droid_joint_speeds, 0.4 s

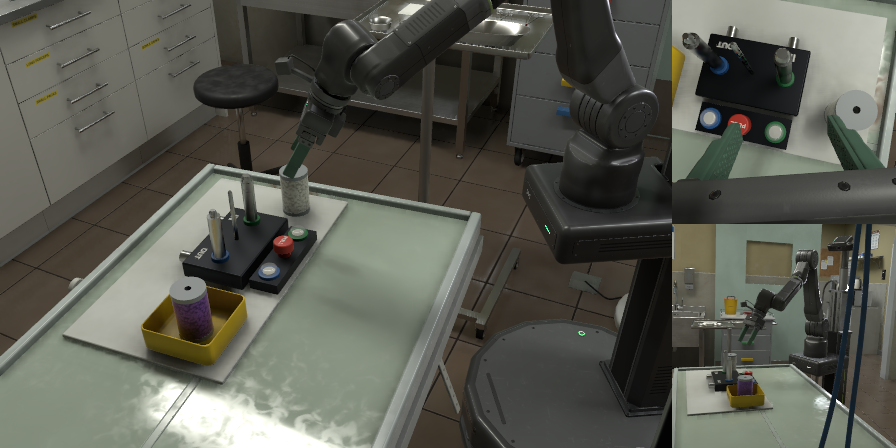R joints -18 34 86 -22 36 42, 660 81 183, 47 -7 -88, -16 -99 0, 80. Torso joints 455. Camera 633 1154 783, -3 -82 -57, -100 6 -4

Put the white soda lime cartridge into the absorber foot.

[0.28, -0.13, 0.36, -0.05, -0.22, 0.01, 0.27, 0.000]
